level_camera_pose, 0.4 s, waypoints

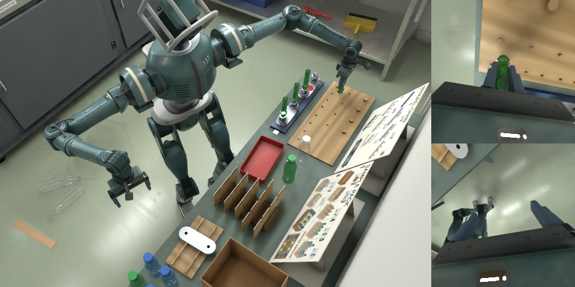R -363 1151 642, 0 100 0, -83 0 -55, 110. L 527 1278 1282, -1 100 1, -59 0 -81, 24. Base. Camera 1350, -5 80 60, 100 6 0
R409788410500600500417500445110 L632820570499600501441500419024 B500500500

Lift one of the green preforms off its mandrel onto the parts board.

L632822570499600501441500419019
